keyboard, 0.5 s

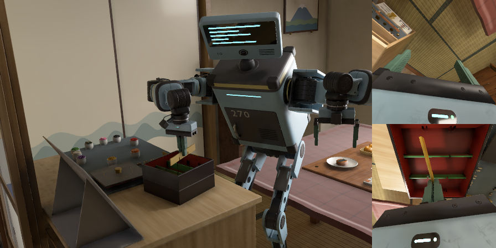R -40 468 1319, 1 100 1, -86 0 50, 3. L 487 425 1207, 0 100 -1, 93 0 -38, 110. Base. Camera 613, -2 26 97, 100 6 0

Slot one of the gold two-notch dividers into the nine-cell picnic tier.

R> f9 s28 x3
